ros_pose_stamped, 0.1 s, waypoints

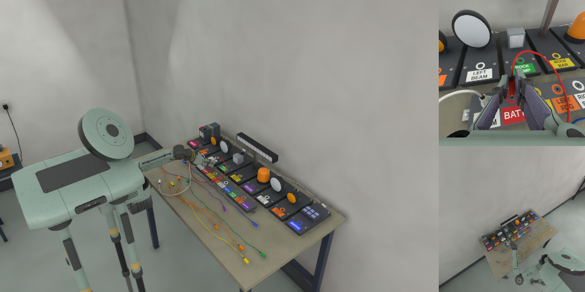R 778 162 75, 81 -14 -57, -18 -98 -1, 12. Base. Camera -169 -1246 1301, 49 68 -55, 81 -59 -1
pose: {position: {x: 0.7776, y: 0.1622, z: 0.0746}, orientation: {x: 0.883, y: -0.080, z: 0.460, w: 0.038}}
gripper: {position: 0.0121}
base: {forward: 0.0000, left: 0.0000, turn_left: 0.000}

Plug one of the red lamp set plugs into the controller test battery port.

pose: {position: {x: 0.7769, y: 0.1612, z: 0.0739}, orientation: {x: 0.884, y: -0.080, z: 0.460, w: 0.038}}
gripper: {position: 0.0003}
base: {forward: 0.0001, left: -0.0004, turn_left: 0.000}
